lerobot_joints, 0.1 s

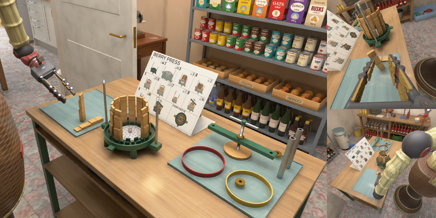R joints -70 48 30 82 -51 66 1, 374 371 142, 52 -63 -57, -85 -46 -27, 41. Torso joints 393. Base. Camera 314 -772 678, 37 79 -48, 91 -40 4
{"j1.pos": -70.0, "j2.pos": 47.9, "j3.pos": 29.9, "j4.pos": 82.2, "j5.pos": -50.7, "j6.pos": 66.2, "j7.pos": 1.1, "grip.pos": 31, "t1.pos": 392.8, "forward.pos": 0.0, "left.pos": 0.0, "turn_left.pos": 0.0}

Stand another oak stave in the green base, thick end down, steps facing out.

{"j1.pos": -64.3, "j2.pos": 40.2, "j3.pos": 29.8, "j4.pos": 86.0, "j5.pos": -42.3, "j6.pos": 57.5, "j7.pos": 2.4, "grip.pos": 18, "t1.pos": 392.8, "forward.pos": 0.0, "left.pos": 0.0, "turn_left.pos": 0.0}
